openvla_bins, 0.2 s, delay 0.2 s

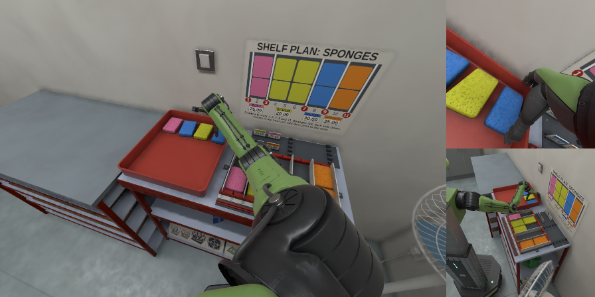R -9 -110 867, 6 68 73, 32 -71 63, 96, tips 15 -20 119, 21 113 120, 4 113 121, -12 114 118. Base. Head -49 46. Camera 617, 0 -70 -72

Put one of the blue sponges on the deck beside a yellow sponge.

128 137 138 130 127 129 254 128 128 128 128 128 128 128 128 128 128 128 128 128 128 128 128 128
